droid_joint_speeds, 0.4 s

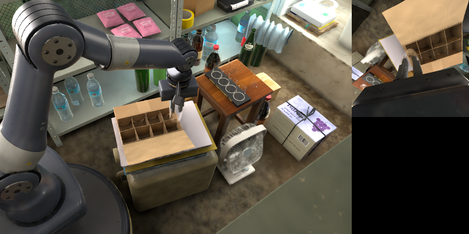R joints 7 37 78 0 66 -69, 541 -55 603, -1 0 -100, -89 46 1, 15. Torso joints 132. Base. Camera 149 -454 1298, 42 43 -80, 75 -65 5

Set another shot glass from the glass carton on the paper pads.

[0.26, 0.59, -0.61, 0.00, 0.02, -0.26, 0.84, 0.000, 0.000, 0.000, 0.000]
